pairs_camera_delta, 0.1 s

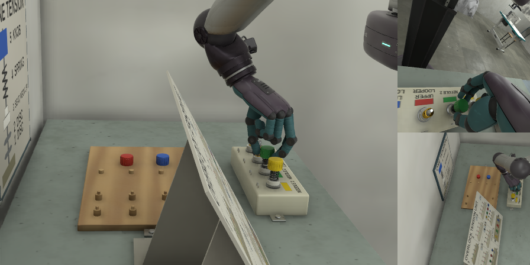R 125 32 1066, -5 95 31, 88 19 -44, 25, tips 15 26 124, 24 67 125, 7 66 125, -10 40 66, -22 39 59. Base. Camera 423, 5 -95 -30

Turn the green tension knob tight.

position x=+0 y=+0 z=+0 rotation rx=-0.1 ry=+3.1 rz=+0.9 grip=-10 thumb thumb_x=+0 thumb_y=+5 thumb_z=+0 index index_x=+0 index_y=-4 index_z=+0 middle middle_x=+0 middle_y=-5 middle_z=+0 ring ring_x=+0 ring_y=+0 ring_z=+0 little little_x=+1 little_y=+0 little_z=-1 | base forward=+0 left=+0 turn_left=+0.0
